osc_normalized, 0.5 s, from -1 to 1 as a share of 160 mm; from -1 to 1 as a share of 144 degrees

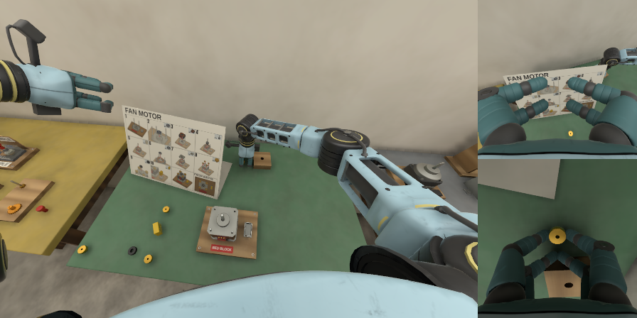R 559 -121 837, -1 0 -100, 96 -28 0, 19, tips 19 -17 131, 19 18 131, -19 6 127, -19 -6 127. L 523 225 1237, 67 -47 -57, -58 -82 0, 24, tips 19 20 109, 19 -20 109, -19 -20 109, -19 20 109. Base. Camera 128 -12 1441, 60 -11 -79, -17 -99 0

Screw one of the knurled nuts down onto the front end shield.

[0.000, 0.000, 0.032, 0.000, 0.000, 0.000, 0.90, 0.000, -0.054, 0.022, 0.000, 0.073, 0.034, 0.000, 0.070, 0.026, 0.000, -0.070, 0.026, 0.000, 0.000, 0.000, 0.000, 0.000, 0.000, 0.57, 0.000, 0.000, 0.000, 0.000, 0.000, 0.000, 0.000, 0.000, 0.000, 0.000, 0.000, 0.000, 0.000, 0.000, 0.000]
